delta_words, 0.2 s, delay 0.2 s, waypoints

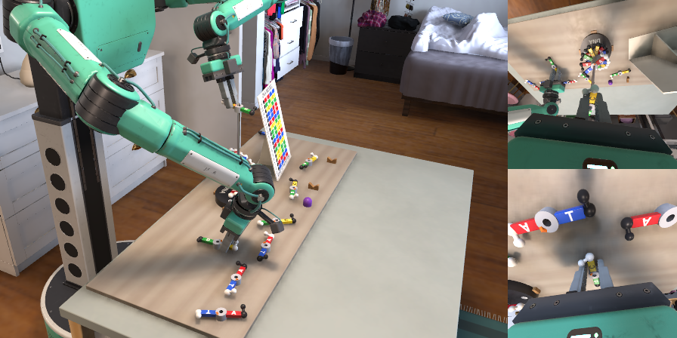R -48 741 967, -34 93 14, -37 0 -93, 21. L -48 461 1228, 28 93 -26, 68 0 73, 11. Base. Camera 770, 1 48 88, 100 -3 0

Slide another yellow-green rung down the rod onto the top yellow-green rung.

R right 0 tipleft 1 close 21 L down 80 tipaway 0 close 11 B500500500
